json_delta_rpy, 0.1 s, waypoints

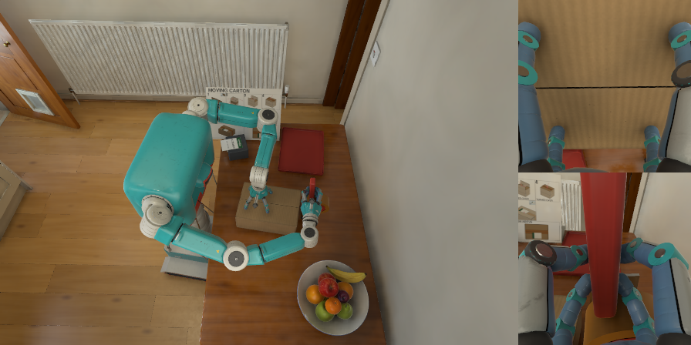R 601 12 1024, -1 100 -5, 78 -2 -63, 28, tips 0 -21 120, 20 0 120, 0 20 121, -22 0 121. L 372 10 874, 0 0 -100, -71 -70 0, 126, tips 0 73 123, 73 0 123, 0 -73 123, -73 0 123. Base. Camera 476 -666 2129, -9 55 -83, 99 17 1

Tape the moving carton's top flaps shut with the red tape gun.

{"right": {"position": {"x": -3.0, "y": -0.9, "z": -2.1}, "rotation": {"roll": -0.5, "pitch": 3.1, "yaw": 0.0}, "grip": 0.11, "thumb": {"thumb_x": 0.0, "thumb_y": 21.0, "thumb_z": -11.0}, "index": {"index_x": -34.0, "index_y": 4.0, "index_z": -26.0}, "middle": {"middle_x": -1.0, "middle_y": -38.0, "middle_z": -35.0}, "ring": {"ring_x": 37.0, "ring_y": 3.0, "ring_z": -29.0}}, "left": {"position": {"x": -0.9, "y": 1.6, "z": -9.9}, "rotation": {"roll": 0.0, "pitch": 0.6, "yaw": 0.1}, "grip": 0.93, "thumb": {"thumb_x": 0.0, "thumb_y": -1.9, "thumb_z": 1.4}, "index": {"index_x": -3.9, "index_y": 0.0, "index_z": 1.1}, "middle": {"middle_x": 0.0, "middle_y": 11.8, "middle_z": 3.9}, "ring": {"ring_x": 8.0, "ring_y": 0.0, "ring_z": 2.3}}, "base": {"forward": 0.2, "left": 0.0, "turn_left": -0.1}}
